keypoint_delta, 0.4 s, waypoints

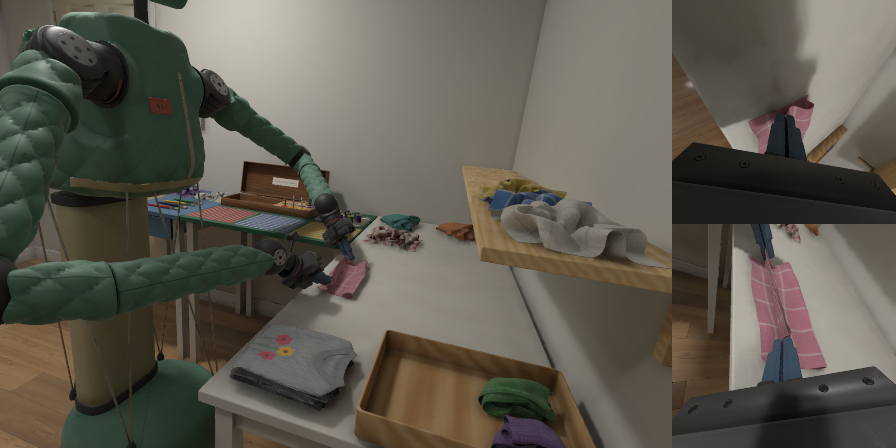R 2 404 923, 66 48 57, 71 -65 -27, 2. L 79 406 1132, 45 71 -54, 62 -68 -38, 2. Base. Camera 1213, 2 25 97, 100 -8 0

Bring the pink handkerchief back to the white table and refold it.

R501501499502499499496506501 L501500500497504502502498498 B500500500
